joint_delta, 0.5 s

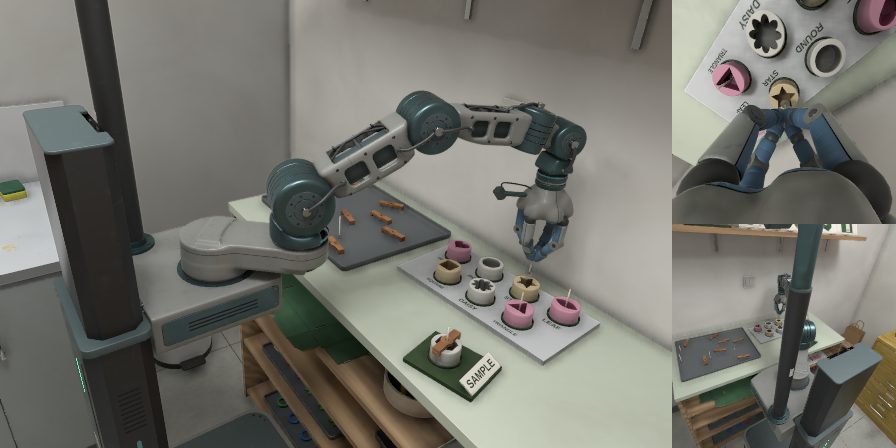R joints 43 -22 53 52 1 74 -25, 666 -296 126, 0 0 -100, 100 7 0, 0, tips 0 -6 157, 7 0 157, 0 10 158, -9 0 158. Torso joints 590. Base. Camera -273 -868 713, 51 72 -47, 82 -57 3

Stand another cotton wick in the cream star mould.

R508491525535498440503500t500509495i485502491m500483490r516502491 B500500500
